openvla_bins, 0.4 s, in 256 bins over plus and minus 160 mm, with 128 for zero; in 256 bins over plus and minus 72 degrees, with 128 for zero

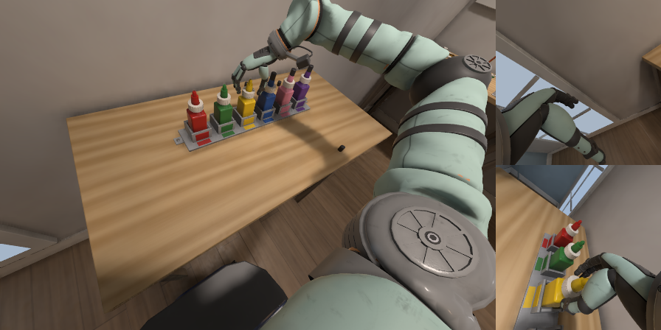R 4 -214 489, -16 54 82, -99 -7 -14, 45, tips 13 11 104, 18 68 105, 3 68 105. L -501 57 6, -17 54 83, 75 61 -24, 81, tips 13 10 103, 18 -89 104, 3 -90 105. Base. Camera 406, 17 -54 -83

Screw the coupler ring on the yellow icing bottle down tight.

128 127 129 142 84 62 148 128 127 128 128 128 128 128 128 128 128 128 128 128 128 128 255 128 128 128 128 128 128 128 128 128 128 128 128
